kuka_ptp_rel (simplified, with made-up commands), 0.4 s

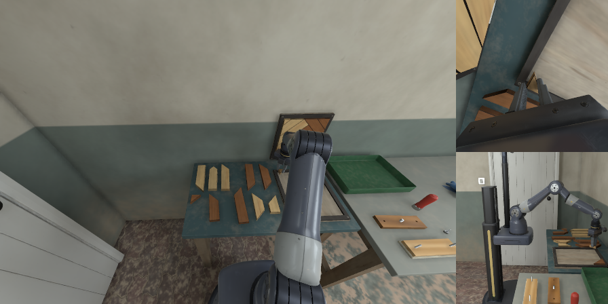R joints 19 62 54 0 65 27, 625 -191 56, -1 0 -100, -71 -70 1, 23. Torso joints 500. Base. Camera 26 149 733, 75 -3 -66, -4 -100 0

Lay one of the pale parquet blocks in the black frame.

PTP_REL {A1 0.00, A2 0.90, A3 0.05, A4 0.00, A5 -0.95, A6 0.01}
GRIP(11.2)
